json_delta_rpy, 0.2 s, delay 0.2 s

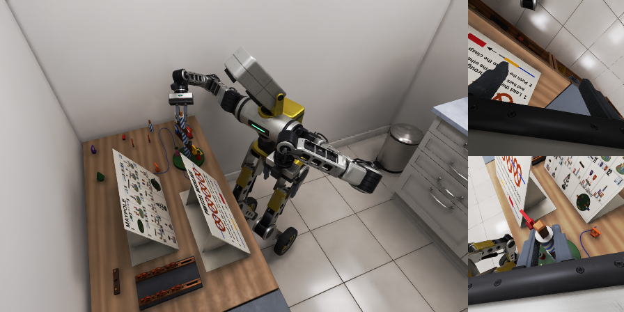R 277 -329 279, 53 57 -64, 74 -68 1, 21. L 299 260 314, 0 0 -100, 0 100 0, 110. Base. Camera 891 604 1147, -50 -48 -72, -69 72 -1

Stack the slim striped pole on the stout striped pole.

{"right": {"position": {"x": 0.0, "y": 0.0, "z": -5.7}, "grip": 0.00}}
